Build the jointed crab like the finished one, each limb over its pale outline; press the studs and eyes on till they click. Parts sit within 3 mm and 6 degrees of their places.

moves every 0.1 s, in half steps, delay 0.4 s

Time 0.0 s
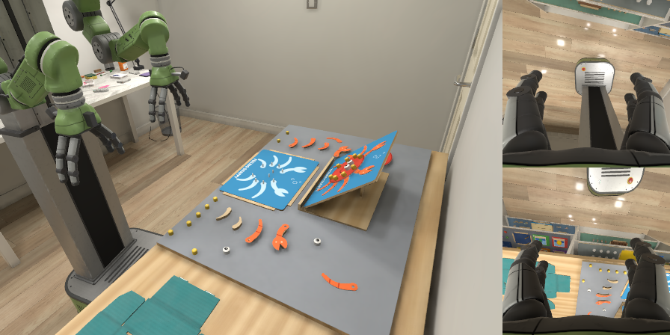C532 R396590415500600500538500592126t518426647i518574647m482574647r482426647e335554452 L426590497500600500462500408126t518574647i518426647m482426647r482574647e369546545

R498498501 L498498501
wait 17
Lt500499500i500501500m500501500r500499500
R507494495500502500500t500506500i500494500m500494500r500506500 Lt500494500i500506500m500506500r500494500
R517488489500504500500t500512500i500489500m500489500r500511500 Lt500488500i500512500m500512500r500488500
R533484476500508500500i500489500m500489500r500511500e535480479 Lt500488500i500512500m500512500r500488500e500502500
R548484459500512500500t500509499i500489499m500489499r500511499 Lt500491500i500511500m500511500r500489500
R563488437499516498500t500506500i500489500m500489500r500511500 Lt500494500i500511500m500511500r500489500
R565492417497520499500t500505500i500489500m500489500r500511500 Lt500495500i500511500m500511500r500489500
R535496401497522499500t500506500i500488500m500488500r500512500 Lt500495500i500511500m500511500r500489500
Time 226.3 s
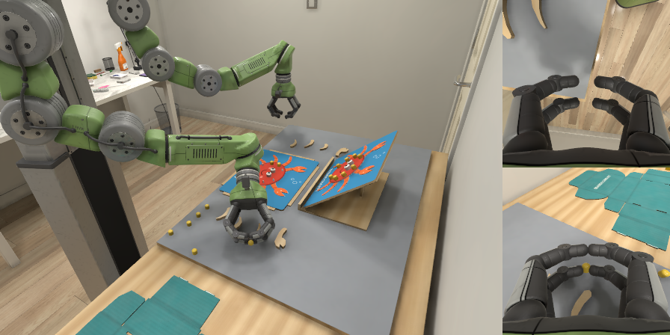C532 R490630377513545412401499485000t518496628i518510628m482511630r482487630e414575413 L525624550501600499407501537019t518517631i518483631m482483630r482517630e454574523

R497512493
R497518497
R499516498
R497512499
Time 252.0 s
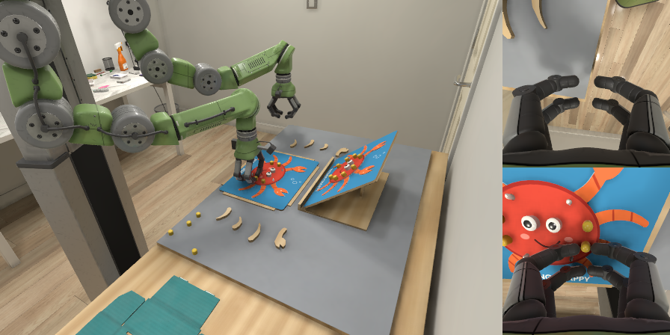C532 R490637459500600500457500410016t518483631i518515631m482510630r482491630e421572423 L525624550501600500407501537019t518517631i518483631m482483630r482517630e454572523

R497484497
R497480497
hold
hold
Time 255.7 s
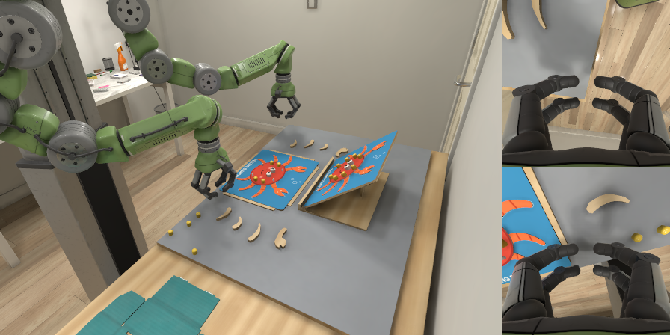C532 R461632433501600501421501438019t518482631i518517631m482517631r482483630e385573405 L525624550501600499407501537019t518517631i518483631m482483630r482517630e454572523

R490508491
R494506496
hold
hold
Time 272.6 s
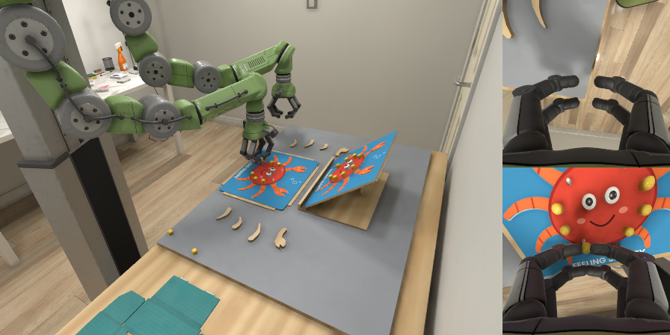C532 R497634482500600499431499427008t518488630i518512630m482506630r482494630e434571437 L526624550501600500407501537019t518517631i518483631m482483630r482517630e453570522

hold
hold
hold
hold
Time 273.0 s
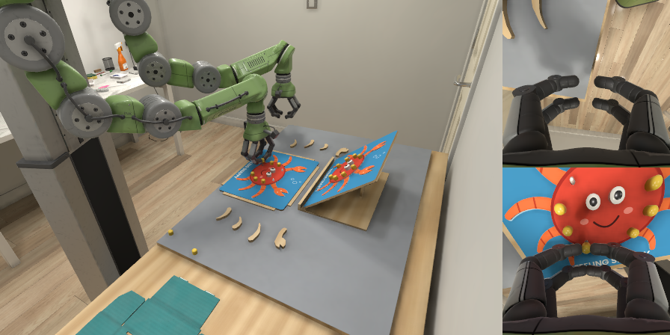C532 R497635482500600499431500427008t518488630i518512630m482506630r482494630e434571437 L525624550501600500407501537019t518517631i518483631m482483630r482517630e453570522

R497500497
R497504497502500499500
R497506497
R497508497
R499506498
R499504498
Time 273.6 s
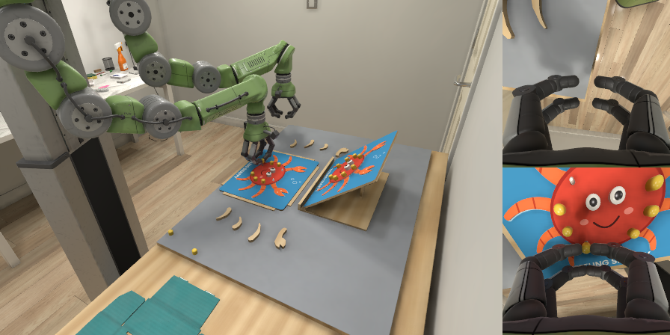C532 R497635482500600500431500427008t518488630i518512630m482506630r482494630e434571437 L525624550501600500407501537019t518517631i518483631m482483630r482517630e453570522

R497502499
hold
hold
hold
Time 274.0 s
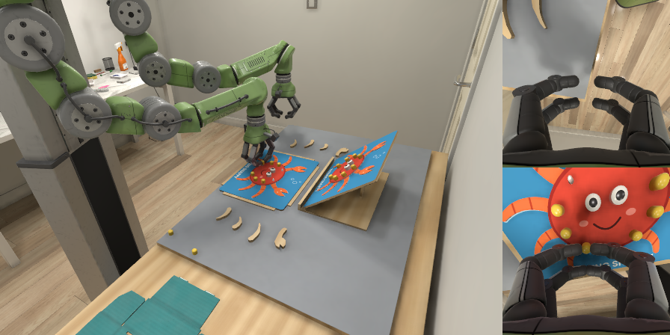C532 R497637482500600500431500427008t518488630i518512630m482506630r482494630e434572437 L526624550501600500407501537019t518517631i518483631m482483630r482517630e453570522

Rt500503499i500496499m500495498r500505498
Rt500501500i500499500m500499500r500501500
Rt500499500i500501500m500501500r500499500
Rt500498499i500502499m500502499r500498499
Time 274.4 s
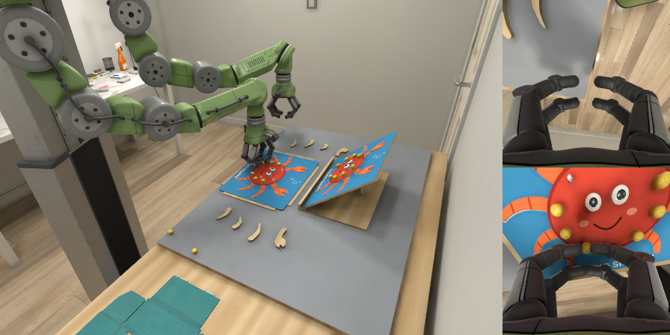C532 R497637482500600500431500427008t518488630i518512630m482506630r482494630e434572437 L526624550501600500407501537019t518517631i518483631m482483630r482517630e453570522

Rt500497499i500502499m500502499r500498499
Rt500497500i500503500m500503500r500497500
Rt500497500i500503500m500504500r500496500
Rt500499500i500502500m500507500r500493500
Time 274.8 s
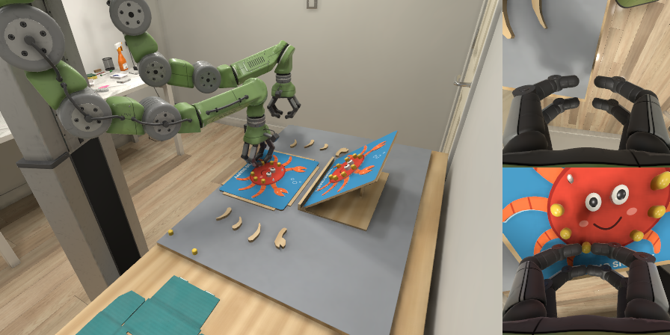C532 R497637482500600500431500427011t518487631i518514630m482507631r482493631e434572437 L526624550501600500407501537019t518517631i518483631m482483630r482517630e453570522

Ri500499500
hold
R497492497
R497482497
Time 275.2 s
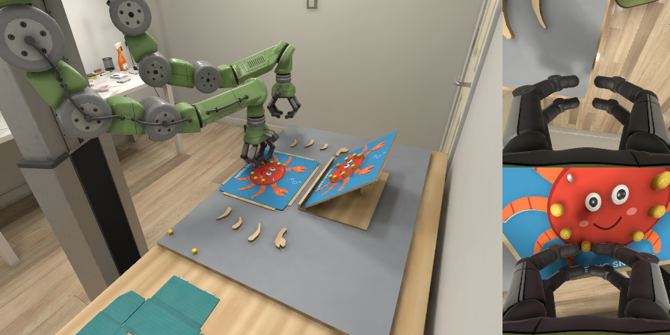C532 R497637482500600500431500427017t518484630i518517630m482511630r482489630e434572437 L526624550501600500407501537019t518517631i518483631m482483630r482517630e453570522

R497482497
R497490497
hold
hold
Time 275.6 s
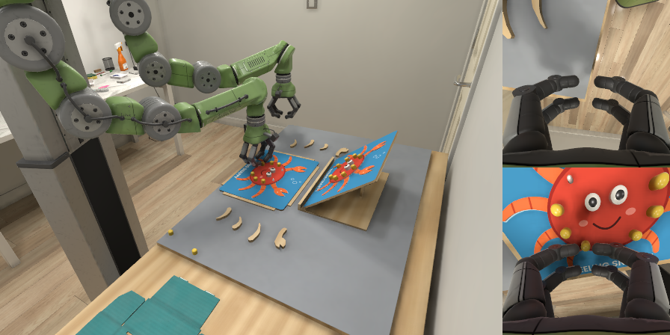C532 R497635482500600500431500427016t518484630i518516630m482515630r482485630e433572437 L526624550501600500407501537019t518517631i518483631m482483630r482517630e453570522

hold
R500498500t500506500i500496500m500495500r500505500
Re509510505
Ri500496500
R499500498500498500500t500503500i500496500m500495500r500505500
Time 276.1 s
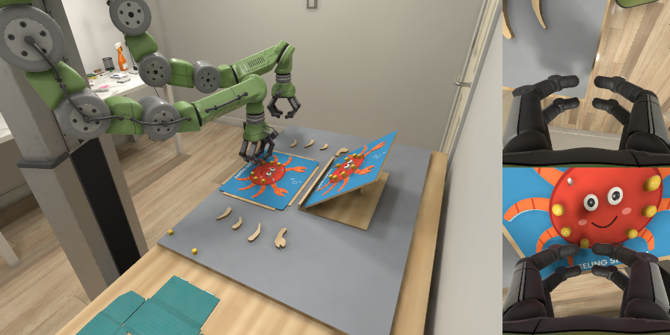C532 R497634482500600500431500427015t518484630i518515630m482515630r482485630e433572437 L526624550501600500407501537019t518517631i518483631m482483630r482517630e453570522

R497502499t500503500i500496500m500495500r500505500
R497504499i500496500m500495500r500505500
R497510497t500503500i500496500m500495500r500505500
R497518497t500504500i500496500m500497500
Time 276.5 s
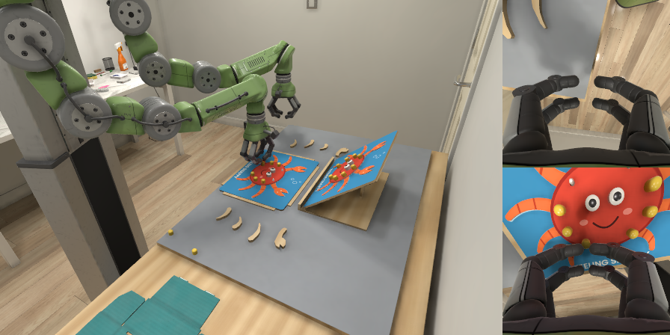C532 R497634482500600500432500427004t518490630i518511630m482509631r482490631e434572437 L526624550501600500407501537019t518517631i518483631m482483630r482517630e453570522

R497528497t501500500i500499500m500498499r500502499
R496538495499500503500t500502499i500496498m500494496r500506496
R495536493t500503498i500492497m500491493r500509493
Rt500504500i500491499m500490494r500510494
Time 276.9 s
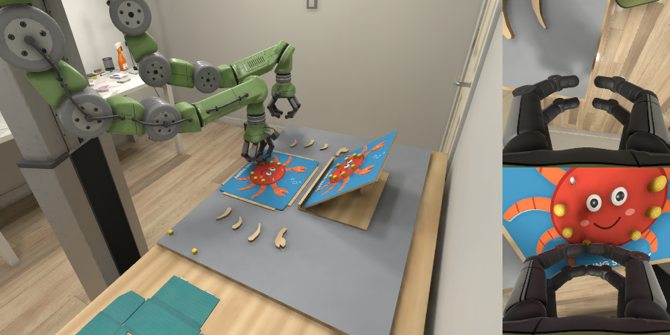C532 R498636482501600500432501427000t518493629i518507629m482507632r482494632e434572437 L525624550501600500407501537019t518517631i518483631m482483630r482517630e453570522

hold
R493530494
R493526494
R493508492t500500502i500495501m500496496r500504496
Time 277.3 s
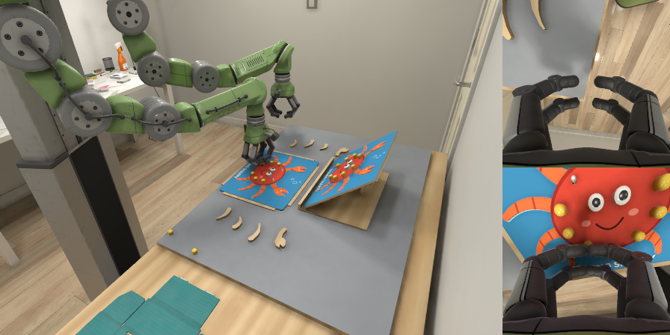C532 R498637482502600500432501427000t518494626i518508626m482506630r482494630e434572438 L525624550501600500407501537019t518517631i518483631m482483630r482517630e454570522

R493488492t500494504i500503504m500505499r500495499
R496482495t500489504i500510504m500511500r500489500
R497482497503502501500t500489503i500511503m500511501r500489501
R489484489502506499500
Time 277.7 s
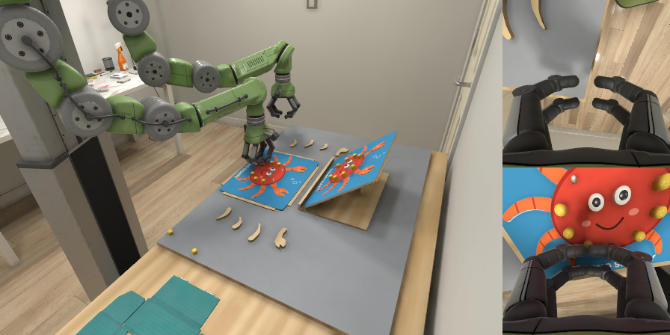C532 R497636482501600499432500427000t518494627i518506627m482506630r482494630e434572438 L525624550501600500407501537019t518517631i518483631m482483630r482517630e454570522

R481486480500512500500
R472492464500524500500e495500493 Le503508501
R463496446500536500500
R445500425500550500500
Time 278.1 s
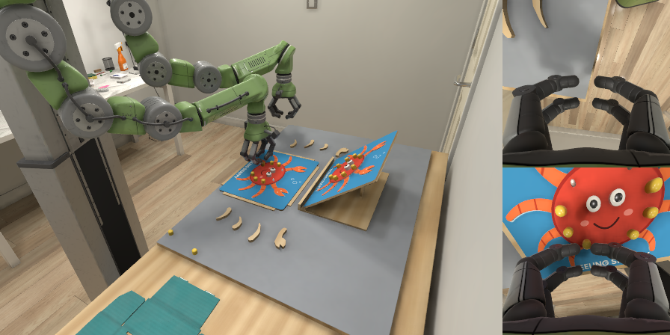C532 R496633481500600500430500429018t518482631i518517631m482517631r482483631e433572436 L526624550501600500407501537019t518517631i518483631m482483630r482517630e453570522

R433500411500562500500
R428500404501566502500
R429500401499566503500
R430500403499566503500
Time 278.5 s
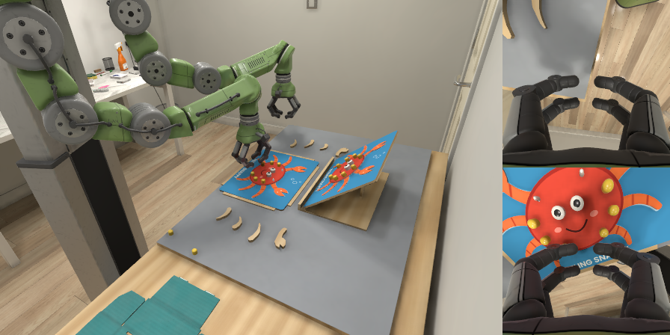C532 R489632470500600500414500448020t518482631i518517631m482517631r482483631e424576428 L526624550501600499407501537019t518517631i518483631m482483630r482517630e454571522

R428500404498568501500
R430502403498568501500
R430502403499566503500
R430502403499566503500
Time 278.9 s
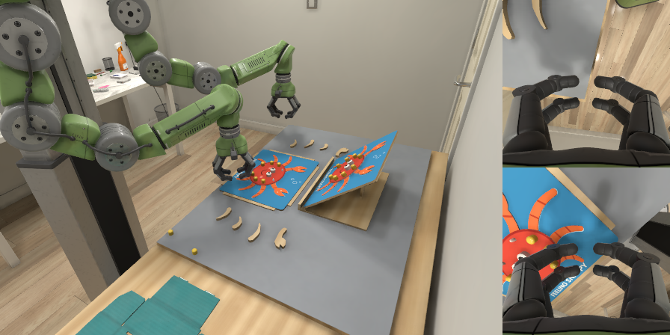C532 R472632447500600501400500501020t518482631i518517631m482517631r482483631e406582415 L525624550501600499407501537019t518517631i518483631m482483630r482517630e454571522

R427500402496568502500
R427502402496568502500
R431504405499566503500
R441506418499556503500
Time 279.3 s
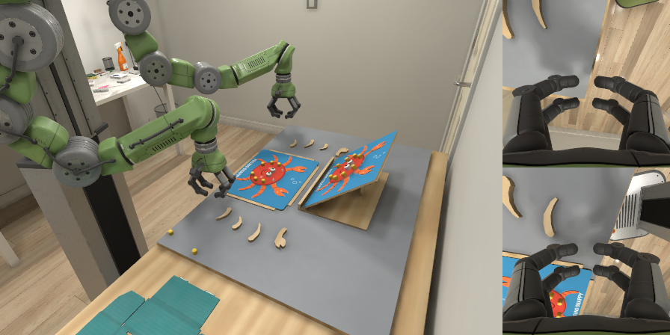C532 R458632427501600501413500548020t518482631i518517631m482517631r482483631e387584406 L525624550501600499407501537019t518517631i518483631m482483630r482517630e454571523

R452508435498544501500
R467510457498530501500
R479510474498518501500
R490508487
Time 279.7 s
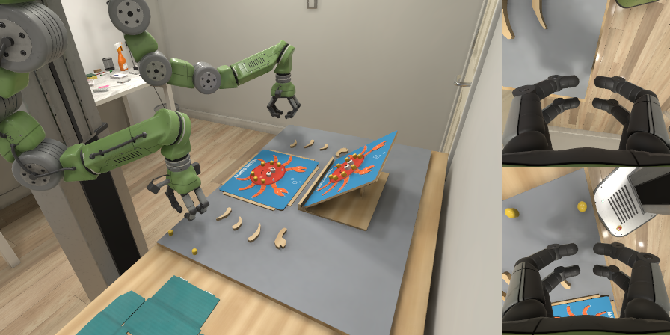C532 R446632410500600501439499579020t518482631i518517631m482517631r482483631e370583406 L525624550501600500407501537019t518517631i518483631m482483630r482517630e454571523

R495506493498502501500
R499502498
hold
hold
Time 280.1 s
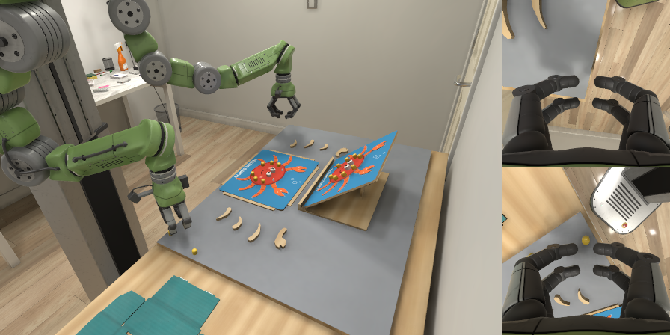C532 R441634404500600500452500588020t518482631i518517631m482517631r482483631e365583409 L525624550501600500407501537019t518517631i518483631m482483630r482517630e454571523

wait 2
R498510501e496492500 Le500490500
R496520502e494496500
R496524502
R496520500
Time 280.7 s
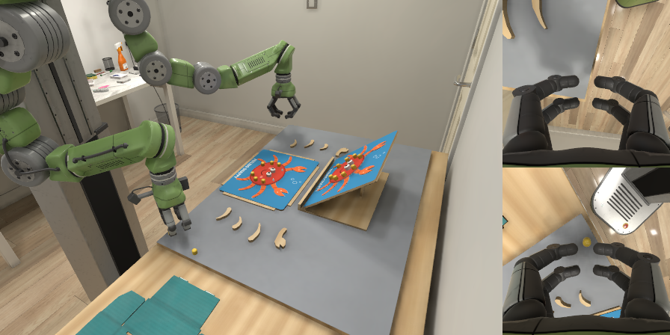C532 R441635404500600500452500588020t518482631i518517631m482517631r482483631e365583409 L525624550501600500407501537019t518517631i518483631m482483630r482517630e454571523

R499512498
R497508499
hold
hold
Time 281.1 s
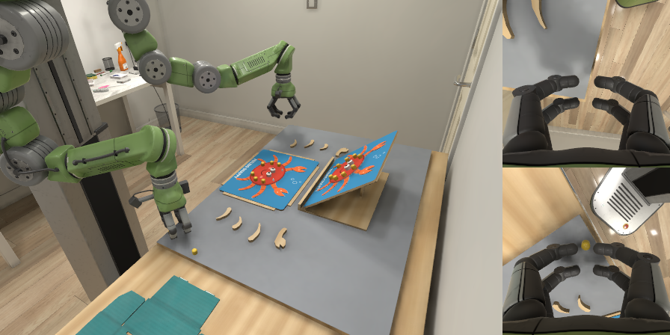C532 R441639404500600500452500588020t518482631i518517631m482517631r482483631e364583409 L525624550501600500407501537019t518517631i518483631m482483630r482517630e454571522

hold
Rt500506500i500495500m500495500r500505500
hold
Ri500495500m500495500r500505500
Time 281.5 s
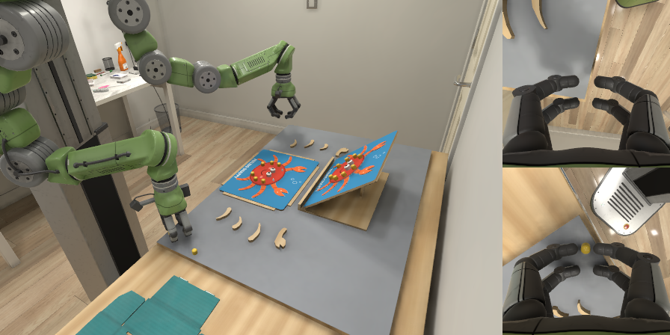C532 R441640404500600500452500588019t518482631i518517631m482517631r482483631e364583409 L525624550501600500407501537019t518517631i518483631m482483630r482517630e454571522

Rt500504500i500495500m500495500r500505500
Rt500499500i500500499m500495500r500505500
Rt500498499i500500499m500495500r500505500
Rm500495500r500505500
Rt500501499i500499500m500499500r500501500
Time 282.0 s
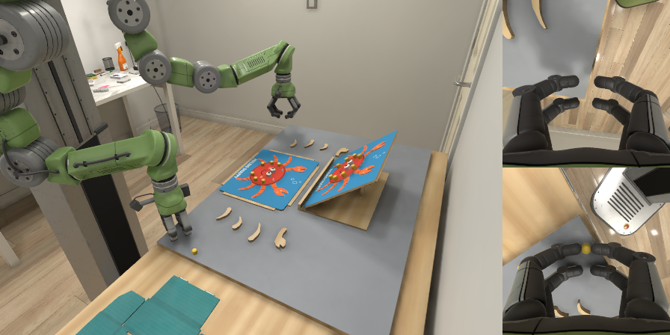C532 R441640404500600500452500588010t518487632i518513632m482511631r482489631e364583409 L525624550501600500407501537019t518517631i518483631m482483630r482517630e454571522

Rt500504498i500495498m500497498r500503498
Rt500507498i500492497m500494496r500506496
Ri500492496m500494496r500506496
Rt500505498
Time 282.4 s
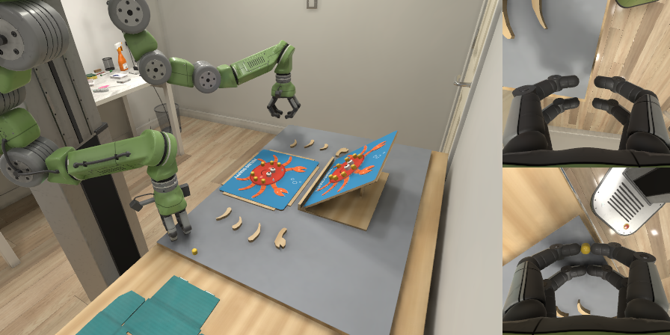C532 R441640404500600500452500588012t518485631i518513631m482507631r482493631e364583409 L525624550501600500407501537019t518517631i518483631m482483630r482517630e454571522

R497496499t500505497i500492496m500494497r500506497
R497488499
R503478503502502499500
R512470508502506499500i500491496
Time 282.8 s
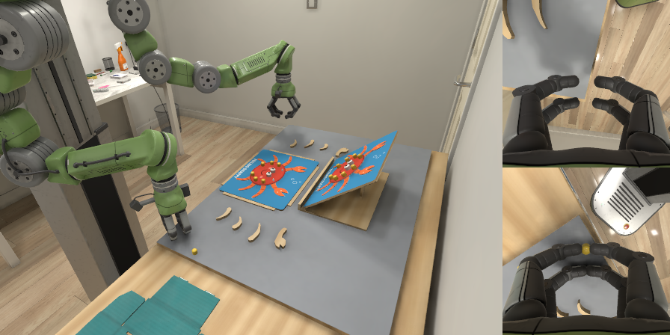C532 R441640404500600500452500588008t518488631i518512630m482506630r482494629e364583409 L525624550501600500407501537019t518517631i518483631m482483630r482517630e454571522

R527468517500510500500t500505497m500494496r500506496
R543474530500516500500m500493496r500507496
R563482543500522500500
R584492556500528500500
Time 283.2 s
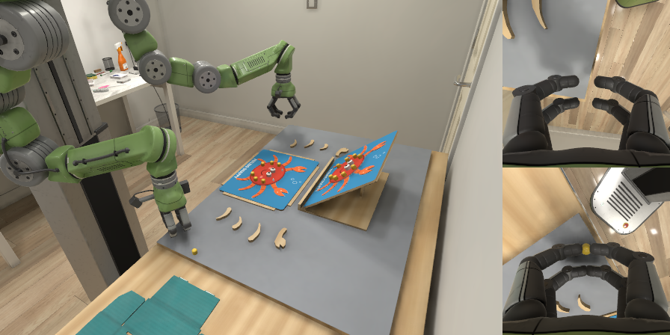C532 R442636405500600500454500589008t518488630i518512630m482506630r482494630e365583408 L525624550501600500407501537019t518517631i518483631m482483630r482517630e454571522

R596496566500532500500
R599498567502534499500
R599498567501534497500
R599498567501534497500
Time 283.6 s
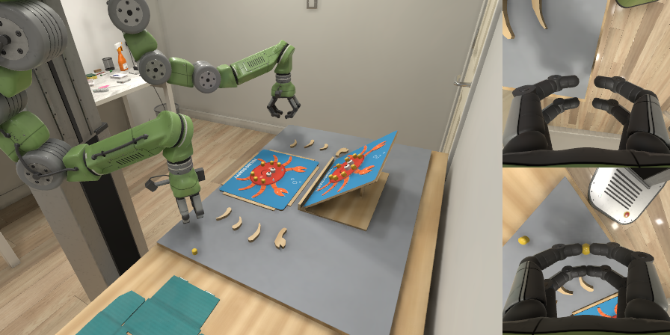C532 R458632416500600499471500596008t518488630i518512630m482506630r482494630e381585406 L525624550501600500407501537019t518517631i518483631m482483630r482517630e454570522

R599498567502534499500
R598498566502534499500
R598498566501534497500
R598498566503534497500
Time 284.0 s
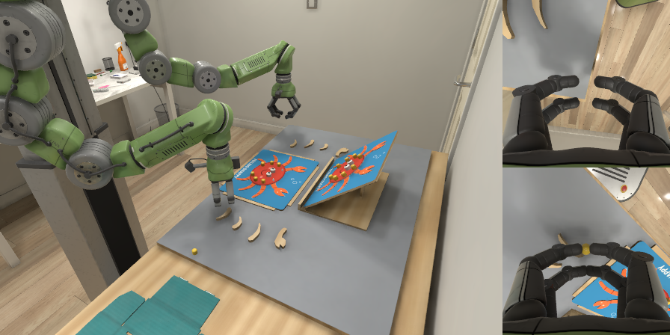C532 R480632431499600499496501600008t518488630i518512630m482506630r482494630e405587411 L525624550501600500407501537019t518517631i518483631m482483630r482517630e454571522

R590500560503530497500
R574502549501526497500
R552504533501518497500
R532504519503512497500
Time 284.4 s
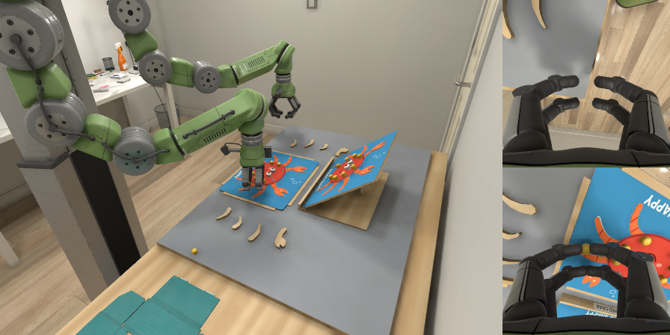C532 R501632446499600500521501598008t518488630i518512630m482506630r482494630e427583419 L526624550501600500407501537019t518517631i518483631m482483630r482517630e453571522

R515506509
R505506502501502497500
R499506498
hold
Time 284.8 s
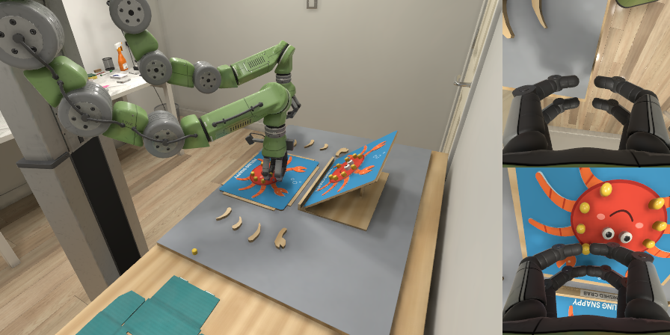C532 R511633453499600500532501595008t518488630i518512630m482506630r482494630e439577425 L526624550501600500407501537019t518517631i518483631m482483630r482517630e453571522

R499500498
hold
hold
hold
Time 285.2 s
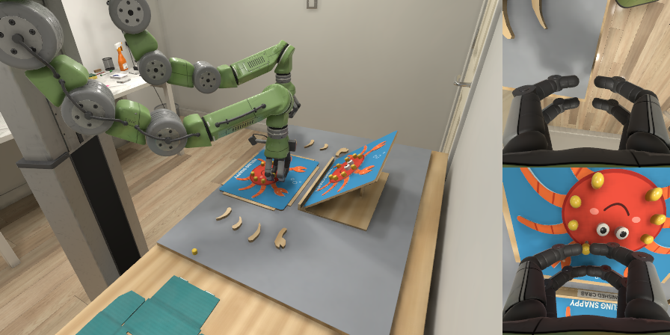C532 R512634453500600500533500594008t518488630i518512630m482506630r482494630e440577426 L525624550501600500407501537019t518517631i518483631m482483630r482517630e453571522

hold
R496502500
R494508500
R496508500
R497508499
R497506499
R497506497
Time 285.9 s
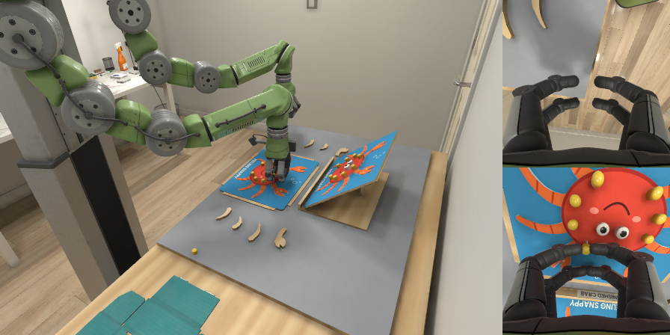C532 R512635453500600500533500594008t518488630i518512630m482506630r482494630e439577426 L525624550501600500407501537019t518517631i518483631m482483630r482517630e453571522

hold
R497500499
hold
hold
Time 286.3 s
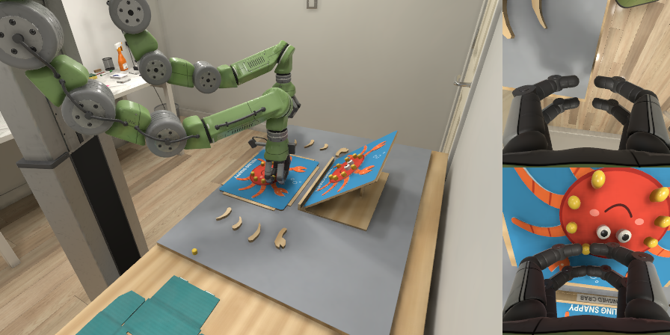C532 R512637453500600500533500594008t518488630i518512630m482506630r482494630e439578425 L526624550501600500407501537019t518517631i518483631m482483630r482517630e453571522

Rt500504498i500493496m500495497r500505497
Rt500501499i500497499m500498499r500502499
Rt500499500i500501500m500501500r500499500
Rt500499500
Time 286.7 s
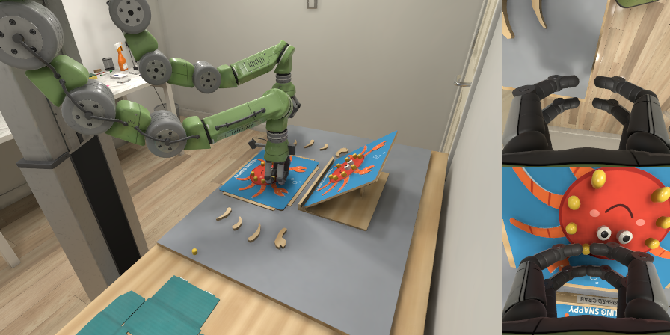C532 R512637453500600500533500594008t518488630i518512630m482506630r482494630e439578426 L526624550501600500407501537019t518517631i518483631m482483630r482517630e453571522

Rt500498500i500502500m500502500r500498500
Rt500498500i500502500m500502500r500498500
Rt500496500i500504500m500504500r500496500
Rt500498500i500503500m500505500r500495500
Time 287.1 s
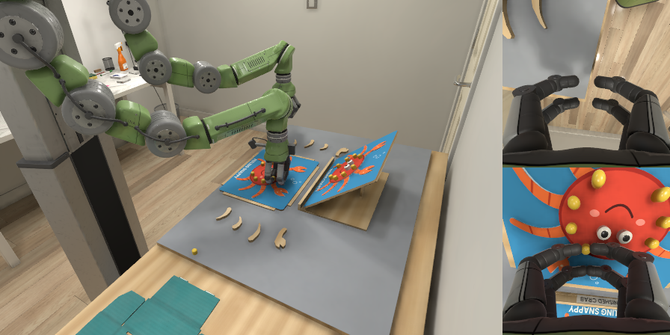C532 R512637453500600500533500594010t518487631i518513631m482507630r482493630e439578426 L526624550501600500407501537019t518517631i518483631m482483630r482517630e453571522

Ri500501500m500506501r500494501
Rt500501500i500499500
R497496499
R499488498m500502500r500498500
